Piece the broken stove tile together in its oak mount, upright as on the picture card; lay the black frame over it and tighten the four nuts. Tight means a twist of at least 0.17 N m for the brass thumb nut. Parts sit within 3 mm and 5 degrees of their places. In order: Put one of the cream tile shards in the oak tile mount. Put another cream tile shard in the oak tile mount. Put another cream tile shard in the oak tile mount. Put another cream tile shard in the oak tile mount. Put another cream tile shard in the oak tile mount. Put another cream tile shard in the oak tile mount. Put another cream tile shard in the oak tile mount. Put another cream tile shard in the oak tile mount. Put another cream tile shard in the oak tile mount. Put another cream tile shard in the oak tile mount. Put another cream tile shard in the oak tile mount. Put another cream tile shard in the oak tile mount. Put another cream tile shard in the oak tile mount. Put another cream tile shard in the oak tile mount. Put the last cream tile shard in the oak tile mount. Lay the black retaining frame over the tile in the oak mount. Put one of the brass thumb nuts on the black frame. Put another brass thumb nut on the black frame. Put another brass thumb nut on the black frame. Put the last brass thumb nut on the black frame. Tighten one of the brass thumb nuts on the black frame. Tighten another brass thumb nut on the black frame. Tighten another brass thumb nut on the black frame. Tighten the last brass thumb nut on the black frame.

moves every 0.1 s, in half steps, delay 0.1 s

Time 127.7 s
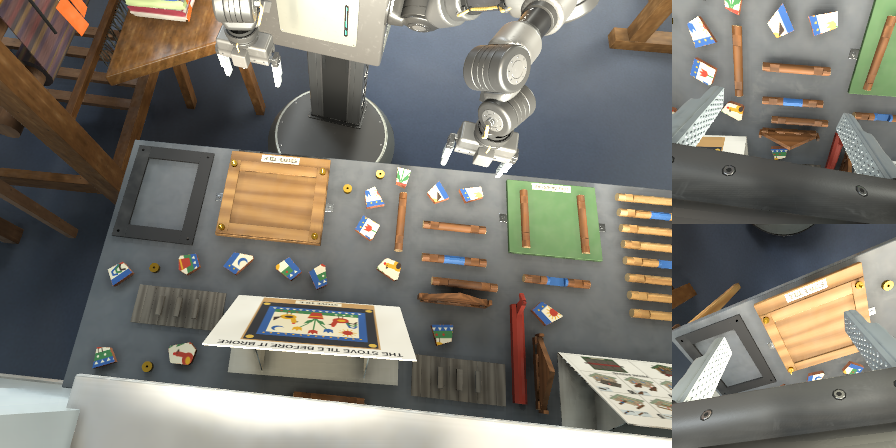C570 R452717424500600500597500474110e395649449 L574721367500600500597500474110e603651422

hold
R494500495498508502500e499494506 L489500493498500502500
R483498486498522502500e498486516 L470502481494502503500
R469496473494544503500e498472534 L438504461487504507500
R452496459489568505500e503458549 L405506442483506510500
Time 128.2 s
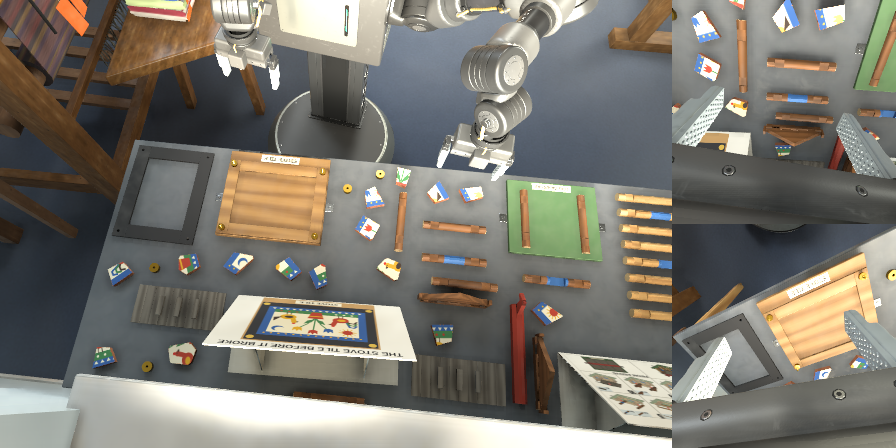C570 R450717422499600499594501465110e395648450 L570721365498600497596501473110e602652421

R441496450485584505500e510452555 L383504428478508514500
R436494443483592504500e517454554 L374506419474508515500
R434492441482596502500e514470538 L368506416472508515500
R432492441480596500500e503490514 L368506416472508515500e445530444
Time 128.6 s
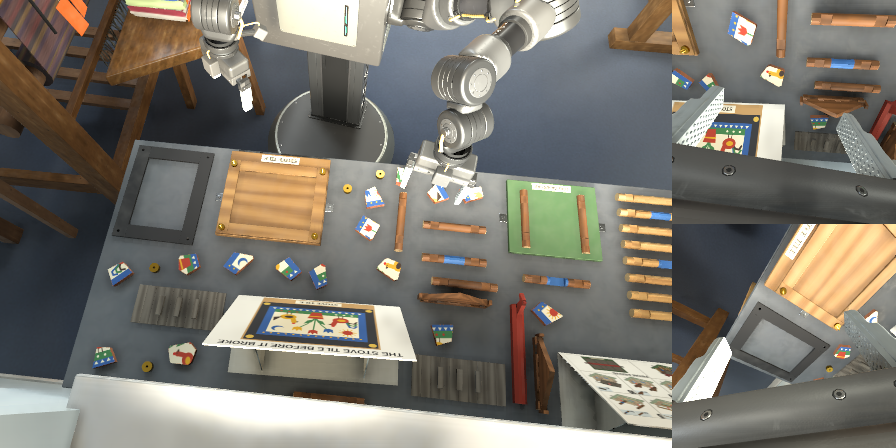C570 R438716412493599492559498419110e396639460 L547723350490598483595505468110e594653414

R432494441478596498500e496500502 L368506416472508515500
R432496441476596498500e500498500 L370506418472508515500
R434494441474596495500e498502496 L377504423472508513500
R434492443472594495500e493510489 L392502433477506512500
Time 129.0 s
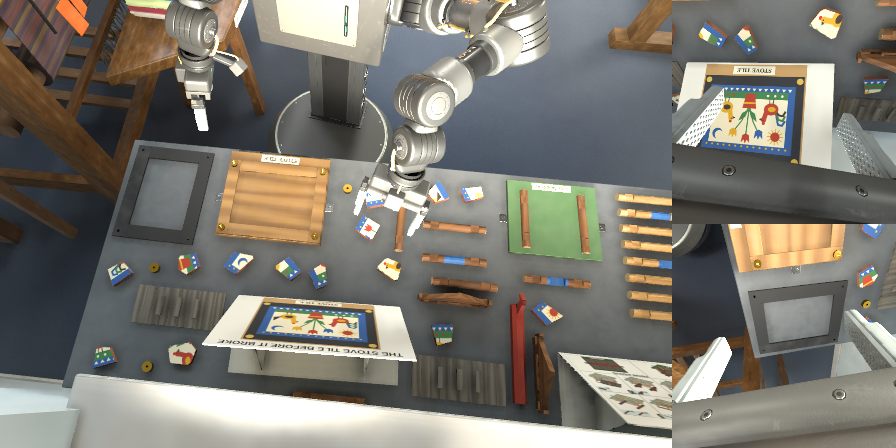C570 R425715400486598484496484401110e397638462 L521724334479592467592507462110e581658403

R434492443471592491500e488518485 L415500447481506510500
R434494441471592491500e490518485 L438502461485504507500
R434494441469592489500e497508490 L464500478
R436492443467592487500e497508488 L487498491
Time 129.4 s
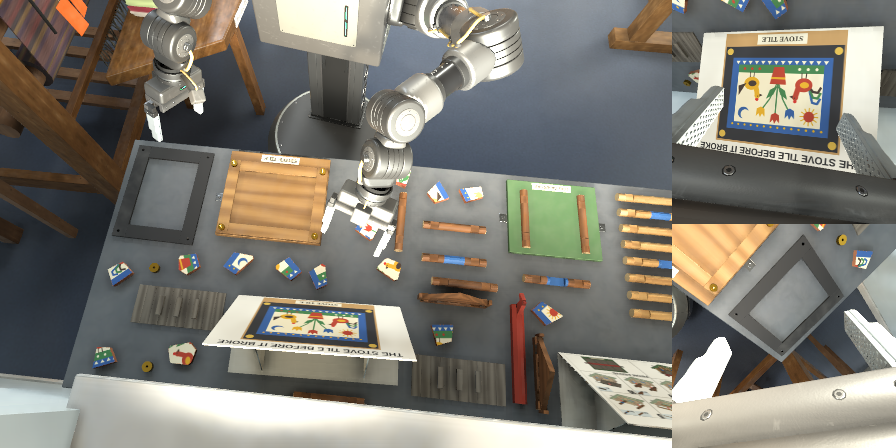C570 R411713389480595477438469428110e395641460 L506725325473587458591507458110e570661398

R436492443463590484500e490516485 L498498498498500502500
R436492443461588484500
R434494441462588482500
R434494441460586478500
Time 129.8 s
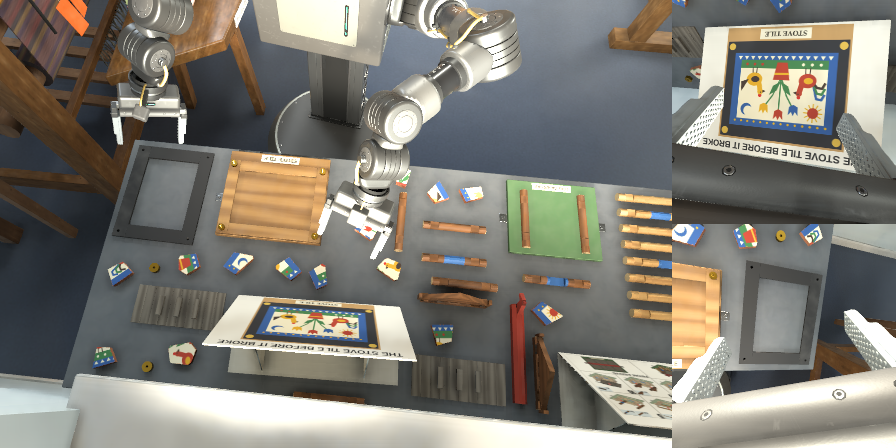C570 R398712377472591469406467487110e394643456 L505724324473586457590508458110e569662397

R434492441458584478500
R434490441456584475500
R439492445460578476500
R447496452464568478500
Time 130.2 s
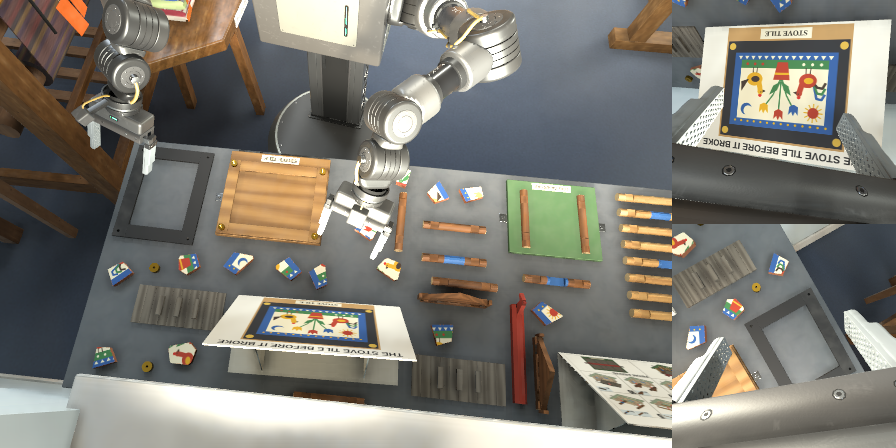C570 R385710366467586462413488549110e390650451 L505724324473586457590508458110e569662397

R460496464472550483500
R472496475477536488500
R485496486487520493500
R494498495494508497500
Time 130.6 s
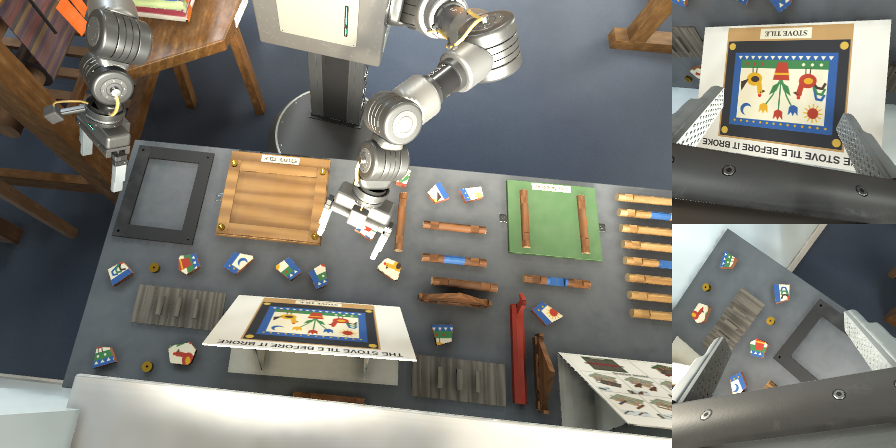C570 R377710359463583458434508575110e389654447 L505724324473586457590508458110e569662397

hold
hold
R500498500
R500490500e504486502 L500490502e502492500
R500476500e504472502 L500476502e502476500
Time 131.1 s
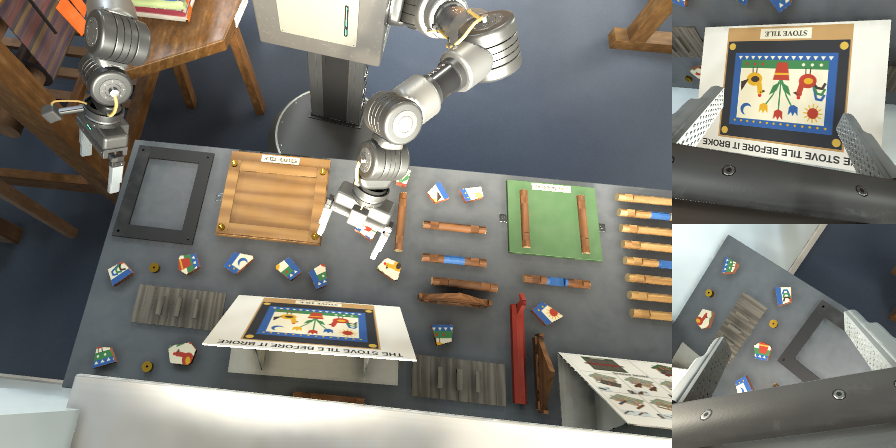C570 R376709359463582458435509575110e389655447 L505724324473586457590508458110e569662397

R502460502e502458502 L502460500e500462500
R502448502e502452500 L502448500e498452502
R500444502e504450500 L500444500e498450502
R500450500e502454500 L498448500e500452500
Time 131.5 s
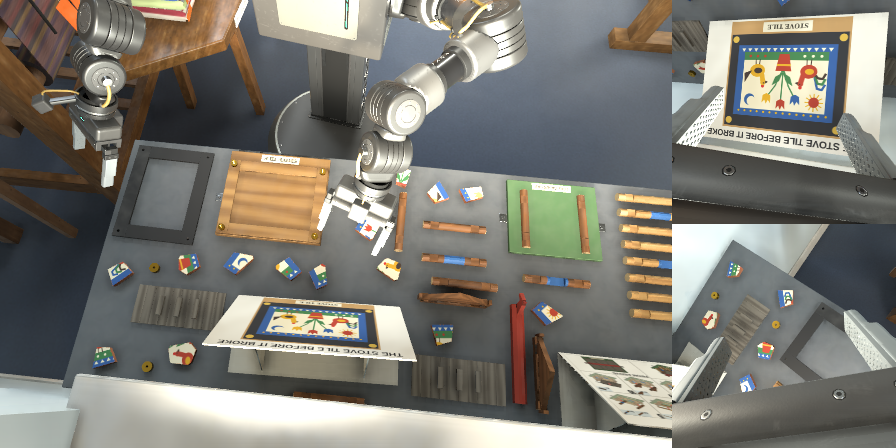C570 R377701359463582457435509575110e389648447 L505716324473586457590508458110e569655398

R500454500e500454500 L500452500e500454500
R500454500e500454500 L500452500e500454500
R500456500e500456500 L500456500e500456500
R500454500e500456500 L500456500e500456500
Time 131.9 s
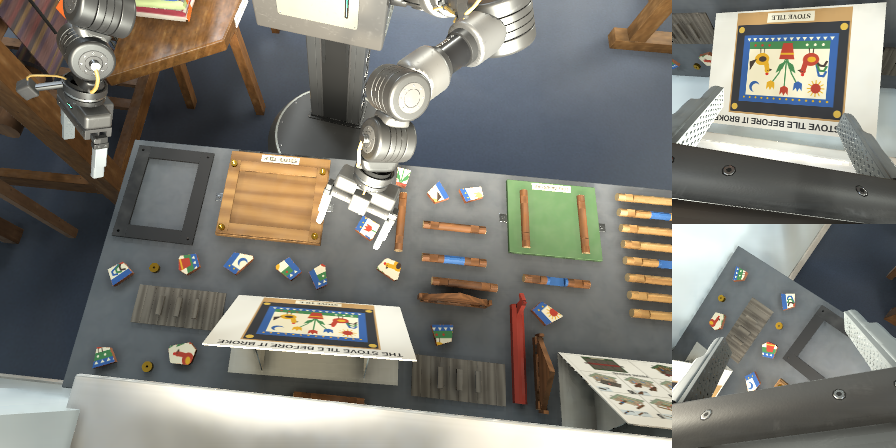C570 R377691359463582457435509575110e390638447 L505706324473586457590508458110e569646398

R500454500e500456500 L500456500e500454500
R500458500e498456500 L500458500e502456500
R500470502e494460499 L500468502e504462496
Re494476499 Le504478496
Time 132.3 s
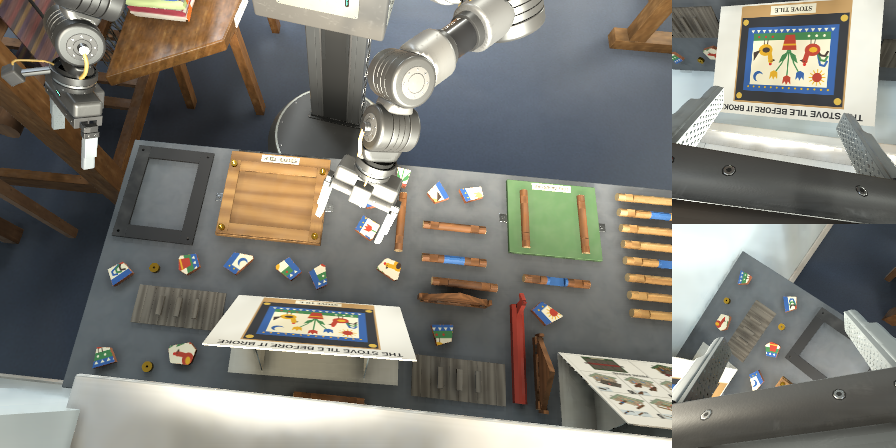C570 R377683359463582457435509575110e390629447 L505698324473586457590508458110e569637398

R498496500 L500496500
hold
hold
R502496500
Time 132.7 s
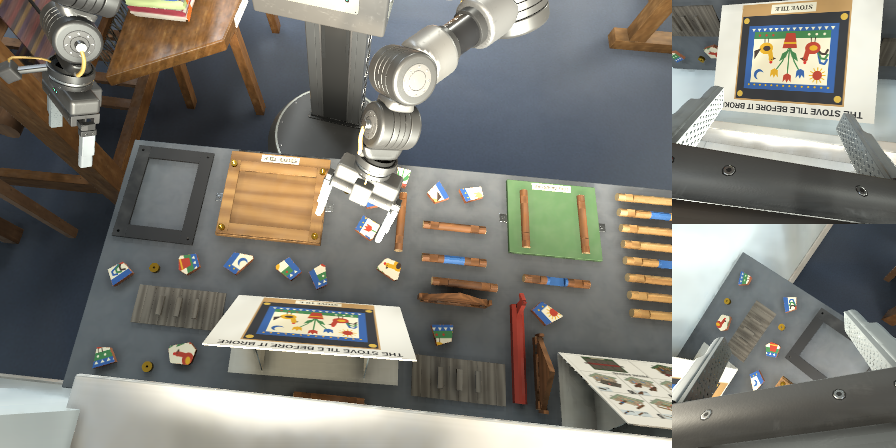C570 R376682359463582458435509575110e389626447 L505697324473586457590508458110e569634397

hold
B503500500
B512500502
B526500504
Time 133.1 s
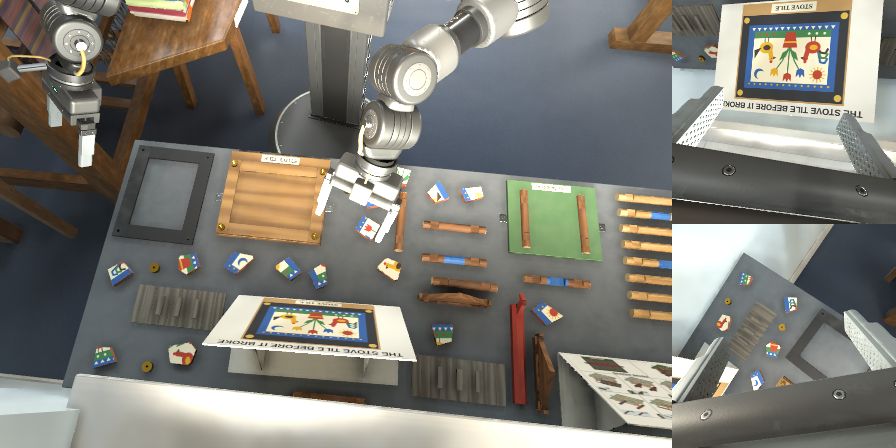C570 R377681358463582457435510575110e389626447 L505696324473586457590508458110e569634397

B540500505
B551500507
B556500508
B556501508
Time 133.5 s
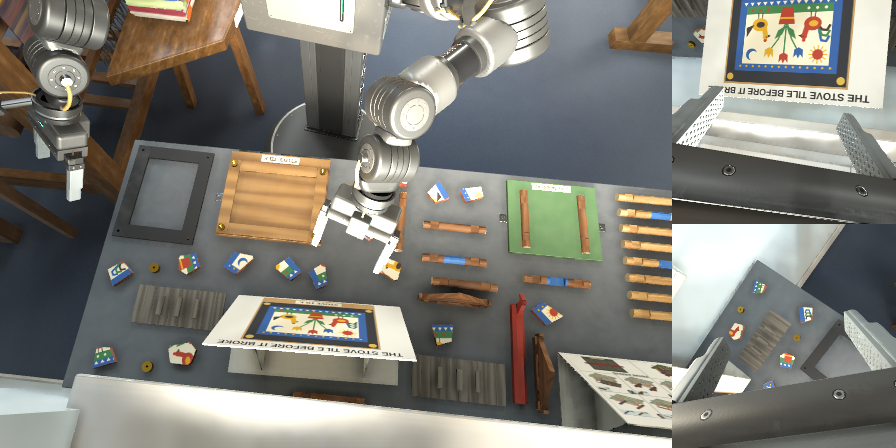C570 R374682338463582457434509574110e386626430 L503696306473586456591508460110e567634383

B552500508
B543500505
B533500504
B518500504
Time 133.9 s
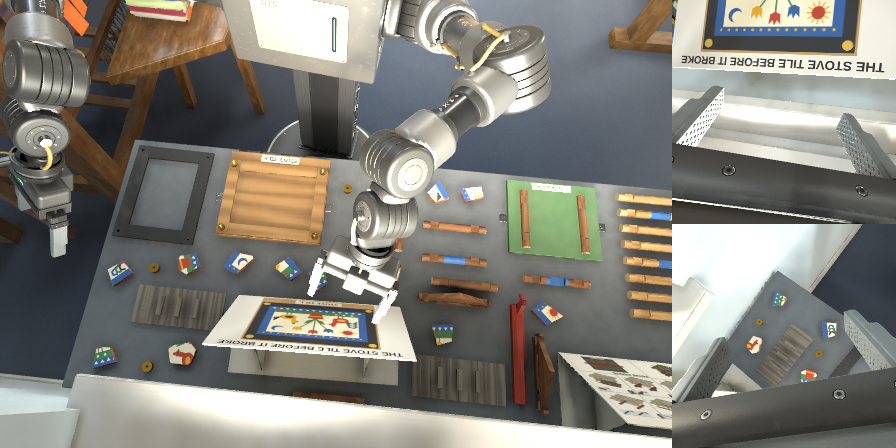C570 R372682315464583456432509573110e382626407 L502697285474586456592508461110e564634363

hold
hold
hold
hold
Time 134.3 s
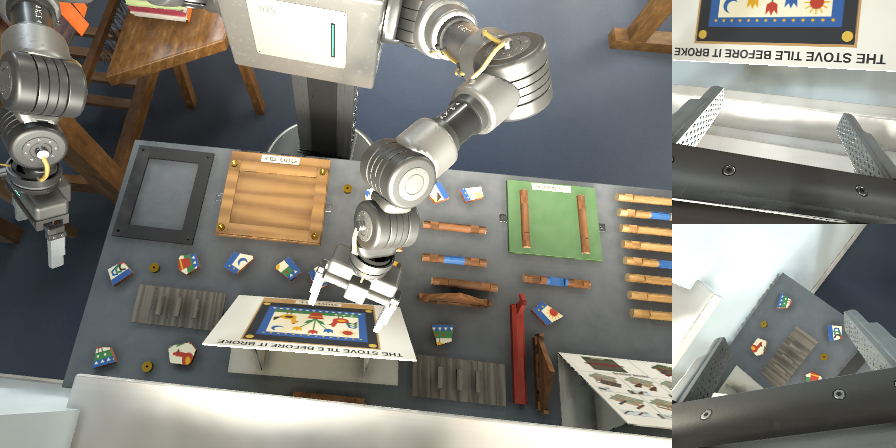C570 R373681313464582456432509573110e382626401 L502696283474586456592508462110e563634359

hold
hold
hold
hold
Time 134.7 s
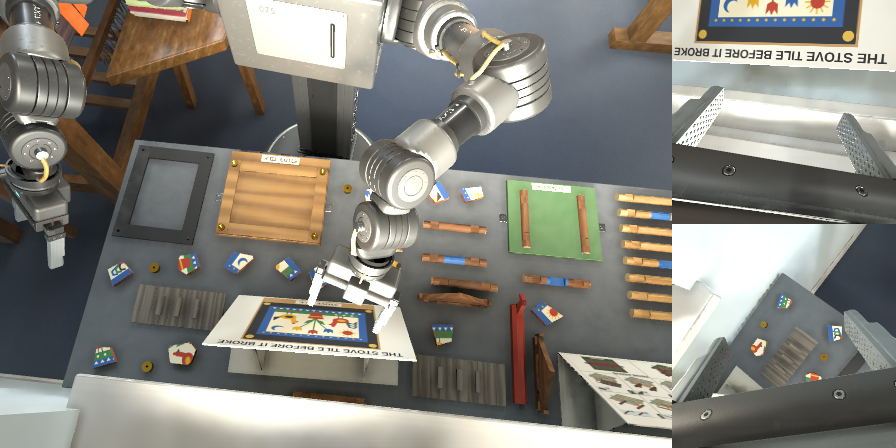C570 R372682312464583456432509573110e381626402 L502697283474586456592508462110e563634359

hold
hold
hold
R506520503502500498460 L507516513502504496500
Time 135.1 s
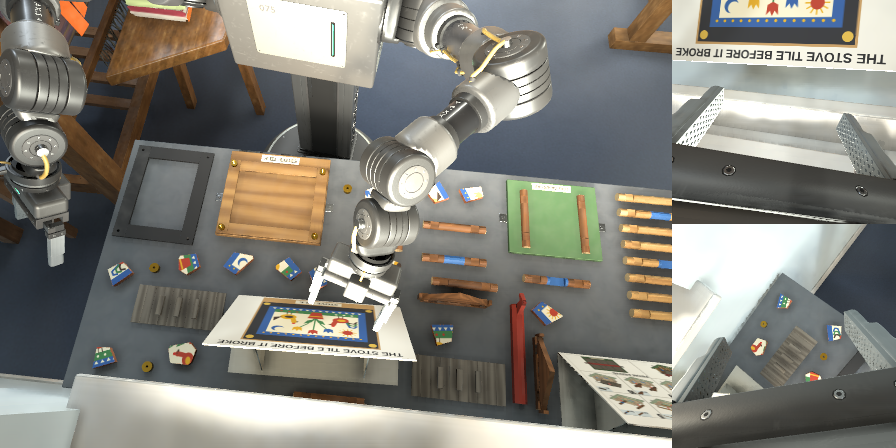C570 R373682313464582456432509573110e381626402 L502696283474586456592508462110e563634359

R513542511505502494460 L515536534505510490500
R522578518511502489460 L524566559508520485500
R532606521514504485474 L532588576510526479500
R536630526518504484500 L539606588513532475500e536516500
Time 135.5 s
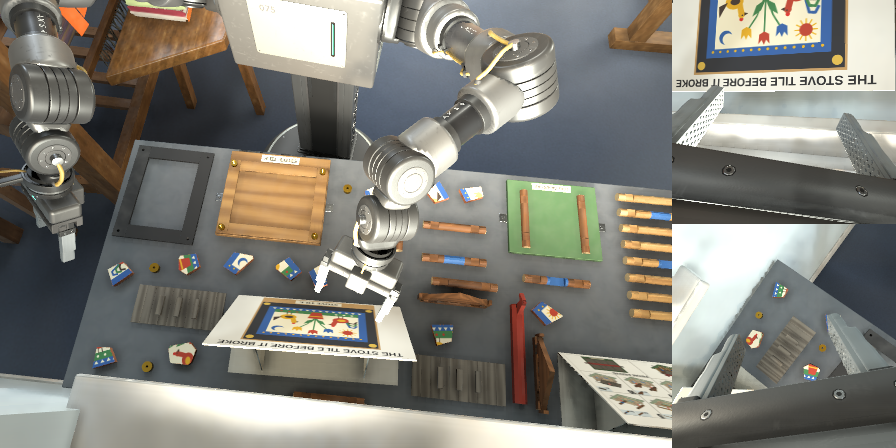C570 R376692315468586460433509574073e379629400 L505705291477589461589502454110e567635359

R539636528518506484500 L540610595515534475500e537530494
R539636530518504482500 L540610597516534478500e535542488
R541638530518506482500 L542610599516536478500
R541636528520506482500 L542610597518536480500
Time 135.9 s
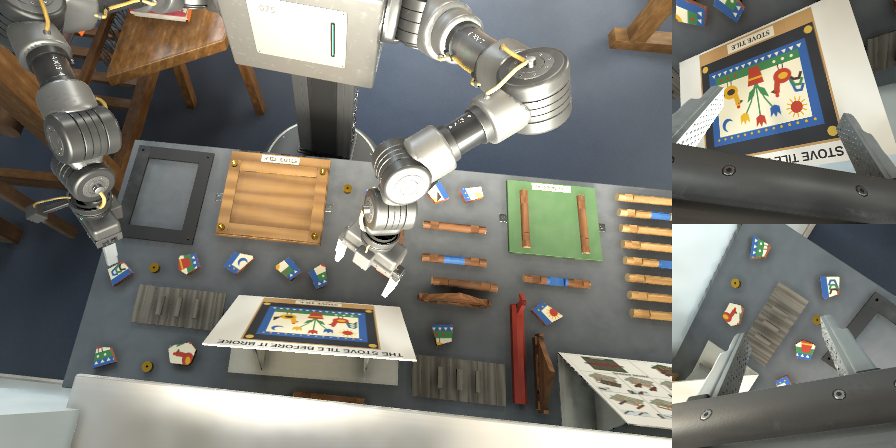C570 R383719320477593472437508577069e375641394 L514727309485595474575494435110e574641358

R541636528520504482500e495572467 L540610597518536480500
R539634528518504482500 L542610595520536482500e518562480
R539634530518504484500 L540606595520536484500
R539634530520506484500 L537596586518532486500
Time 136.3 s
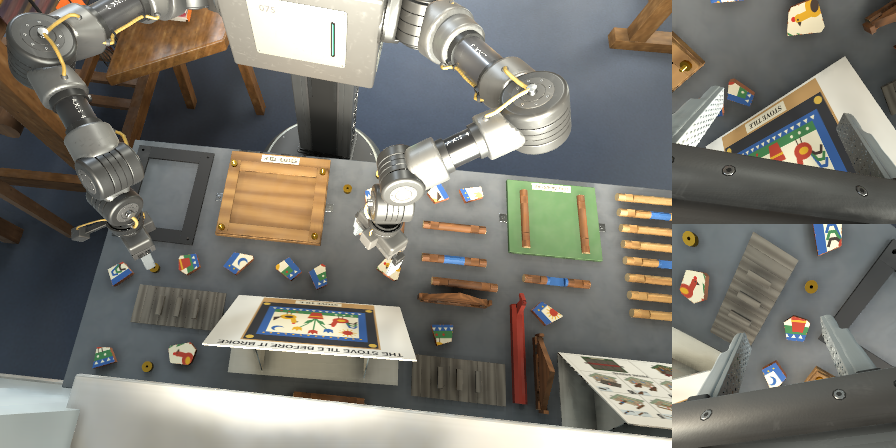C570 R391746326488598485440505580069e373655388 L522749329493599489555494417110e578651354

R539630528520506484500 L532582576515528490500e506558484
R536618526516504486500 L522562557513520493500e509554489
R528598521513504489500 L514540536509514495500e507540493
R517572514507502493500 L508518519
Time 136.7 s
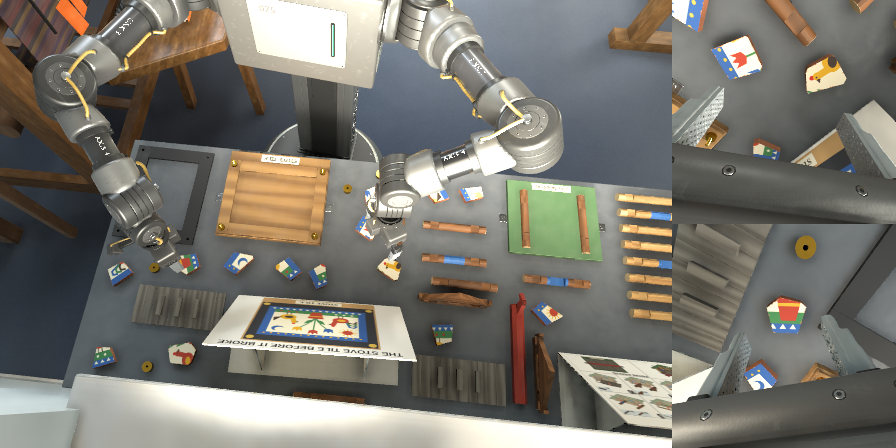C570 R399771331498600498443501582069e375673382 L528764342499600499540499408110e580663351

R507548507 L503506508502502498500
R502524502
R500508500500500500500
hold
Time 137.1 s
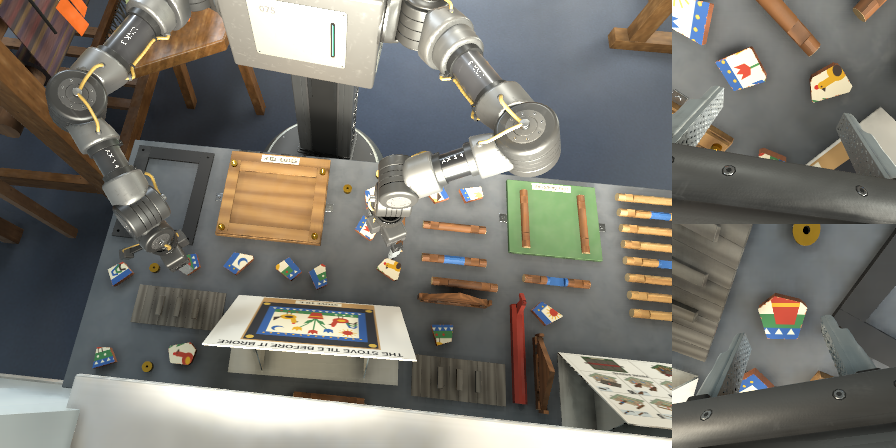C570 R400780332500600500444500583069e376681381 L528766344500600500538500408110e580665351

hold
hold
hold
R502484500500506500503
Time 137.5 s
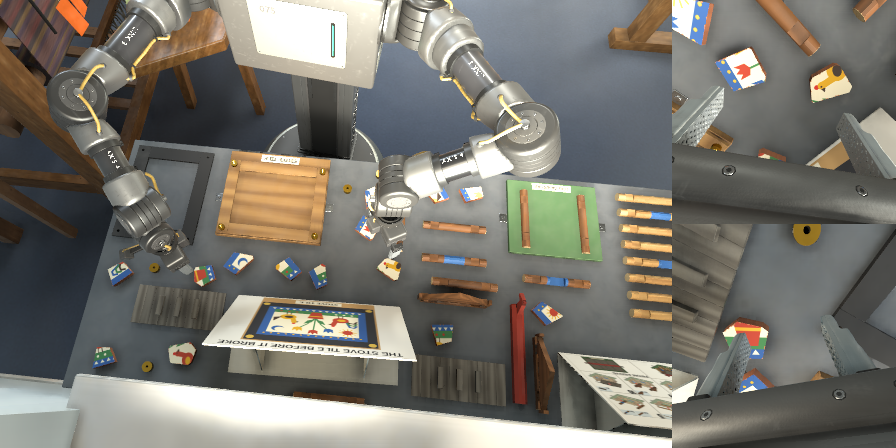C570 R400780332500600500444500583069e376681381 L528766344500600500538500408110e580665351

R506470499500514500500
R515472491500538500500
R524488486500562500500
R530498481500580500500e526516487
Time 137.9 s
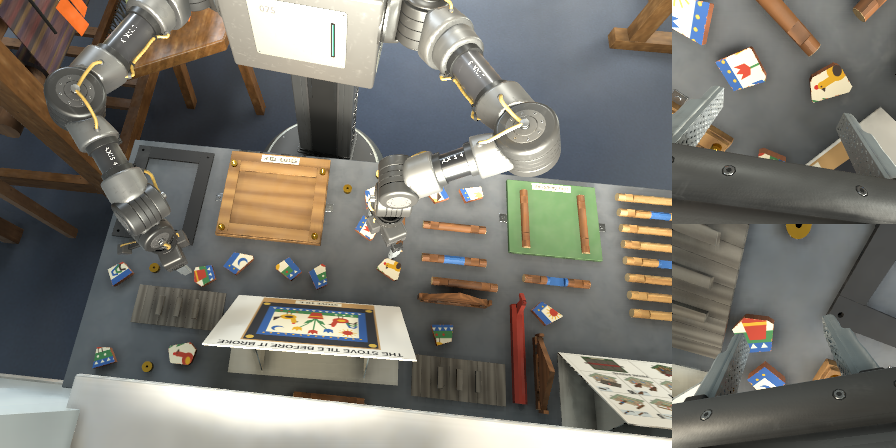C570 R402776331500600500459500591072e377679381 L528766344500600500538500408110e580665351

R532500479500588500500e530518485
R534500479500590500500e534520485
R534500481500586500500e534518485 L500498500
R528504485500576500500e531508487
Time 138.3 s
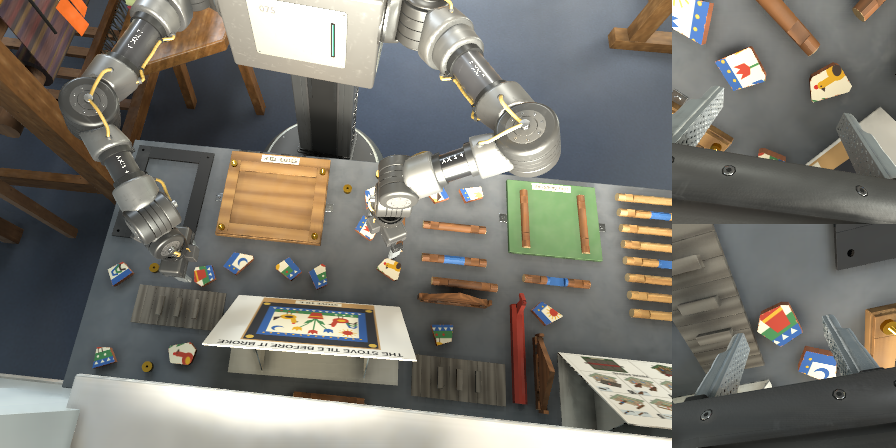C570 R409776327500600500518500598072e382683378 L528766344500600500538500408110e580665351

R524506486500562500500e528506487
R515516491500540500500 L500500500
R506526497500518500500
R500522500
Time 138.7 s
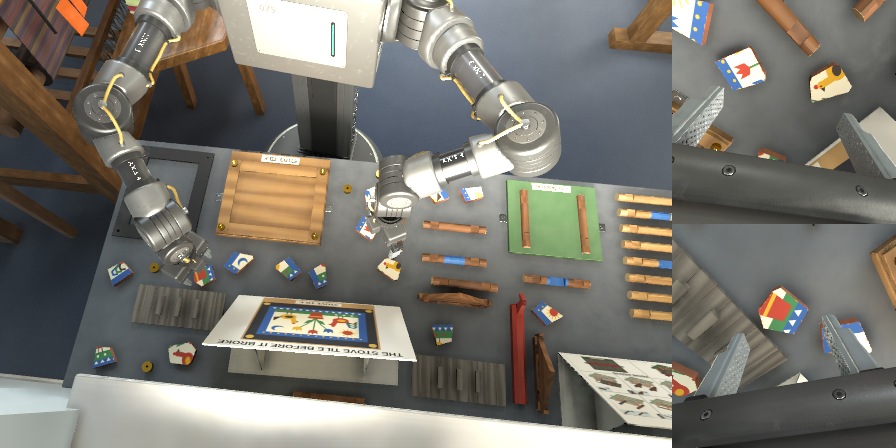C570 R413778325500600500553500585072e388685376 L529766344500600500538500408110e580665351

R500508500
R500500500500500500500
hold
hold
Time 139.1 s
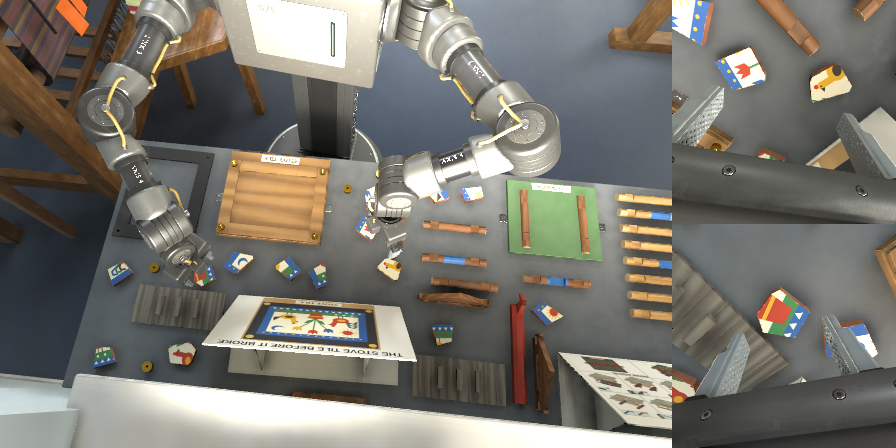C570 R413780325500600500553500585072e389687376 L528766344500600500538500408110e580665351

R498512502
R498526502
R498542502
R500548502
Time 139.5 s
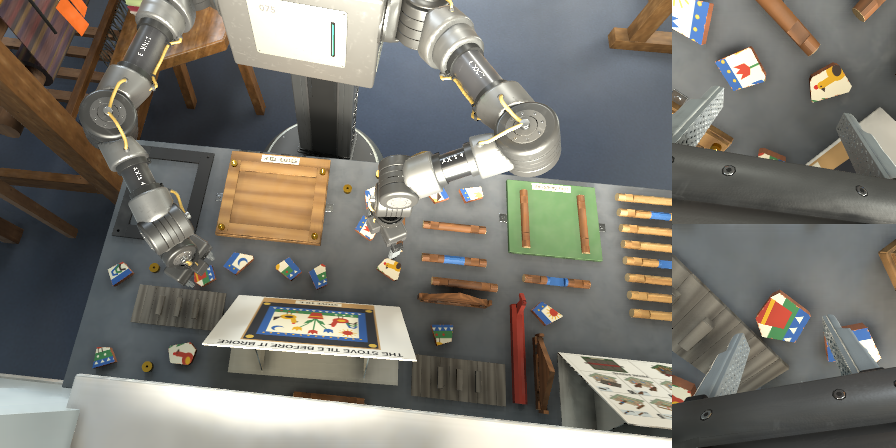C570 R413783325500600500553500585072e389689376 L528766344500600500538500408110e580665351

R500542500
R500530500
R500514500
R500506502
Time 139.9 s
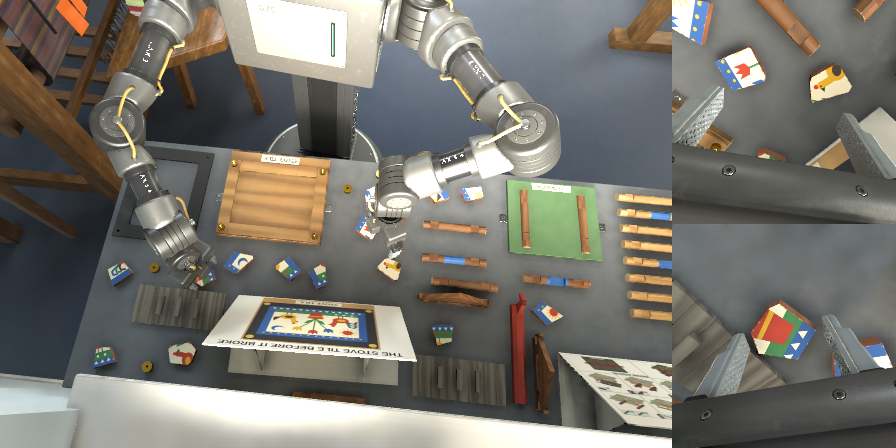C570 R413791325500600501553500585072e391695375 L528766343500600500538500408110e580665351

R500500500
R500500500500500500478
hold
hold
hold
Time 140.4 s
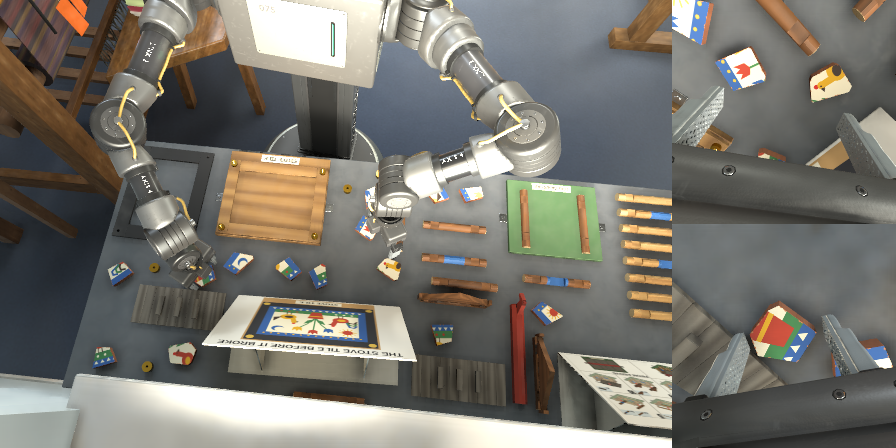C570 R413791325500600501553500585065e391695375 L528766344500600500538500408110e580665351

hold
hold
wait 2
R500478500
R502454502
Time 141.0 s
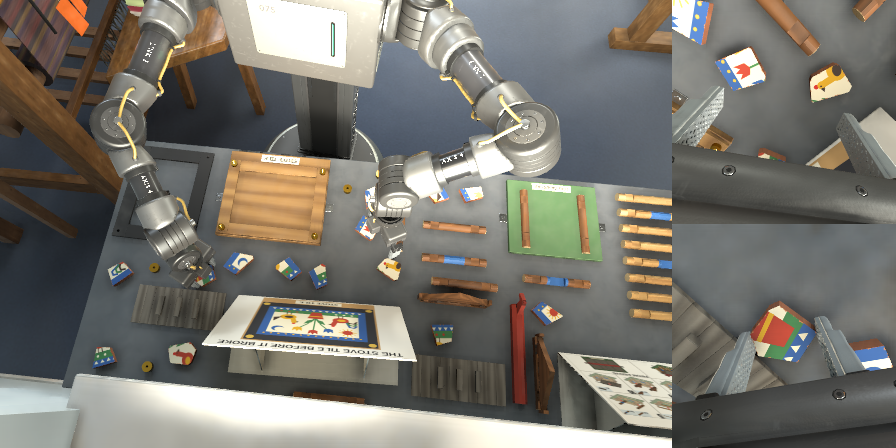C570 R413791325500600501553500585059e391695375 L528766344500600500538500408110e580665351

R512422517500492500500
R526408539500480500500e465428510
R549424571500464500500e460436514
R568458600502452500500e475442511
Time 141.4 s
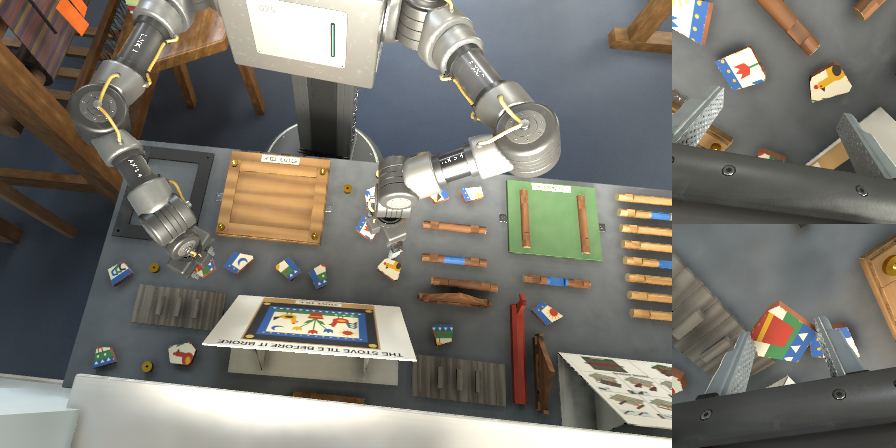C570 R416776330500600499546501589059e386686377 L528766343500600500538500408110e580665351

R578486619502444500500e493460505
R582496621502442500500e508472499
R584502623502440498500
R584500621502440498500
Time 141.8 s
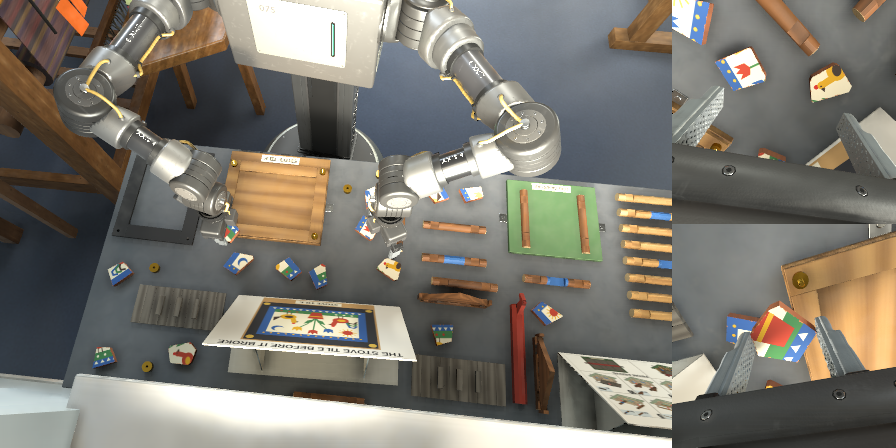C570 R432773352499600499510501599059e383677378 L529766344500600500538500408110e580665351

R584500623502440500500
R582500619502442500500
R579502615502444500500e579500478
R572506604502448500500e583504478
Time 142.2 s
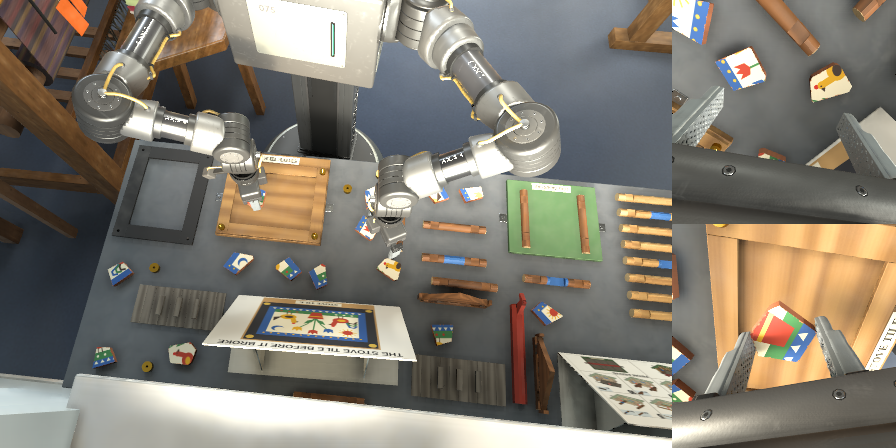C570 R448773375500600500470500595059e392677375 L528766344500600500538500408110e580665351

R554520582502460500500e572516483
R538536556502474500500
R519544530502486500500
R507540511
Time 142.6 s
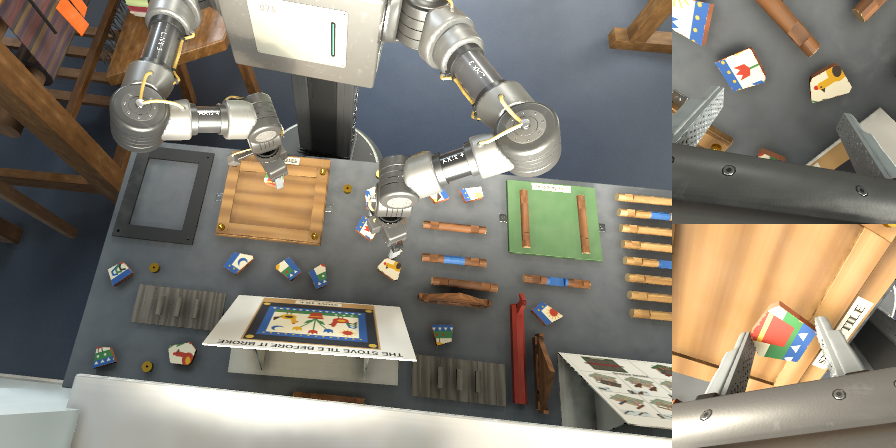C570 R458778390499600500447499585059e407681371 L529766344500600500538500408110e580665351

R500526502
hold
hold
hold
hold
